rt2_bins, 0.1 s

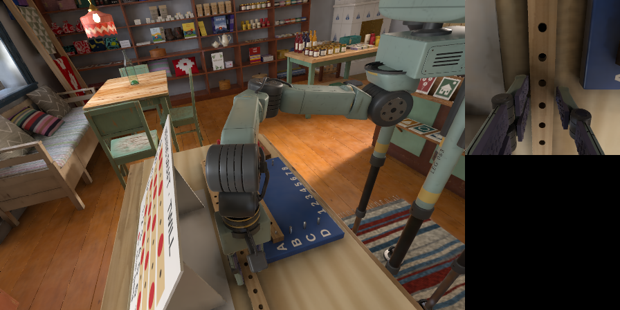R 636 411 42, 0 0 -100, -95 -33 0, 31. Base. Camera 604 661 472, 11 -83 -54, -99 -6 -11

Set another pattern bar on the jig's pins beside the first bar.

0 128 128 128 128 127 128 228 128 128 128
